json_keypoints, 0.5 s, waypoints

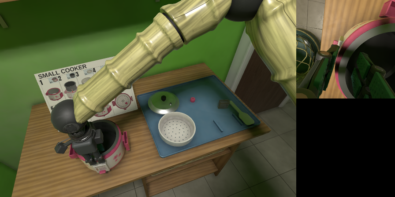R 601 235 976, 1 -1 -100, 94 -34 1, 34. Base. Camera 267 184 1531, 61 -32 -73, -52 -85 -6
{"arm": {"points": [599.4, 235.5, 1095.9, 575.1, 244.0, 975.5, 626.3, 225.4, 976.2]}, "base": [0.0, 0.0, 0.000]}

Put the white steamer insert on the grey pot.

{"arm": {"points": [592.2, 203.9, 1135.9, 566.0, 213.9, 1015.6, 621.0, 193.9, 1016.2]}, "base": [0.1, 0.0, 0.000]}
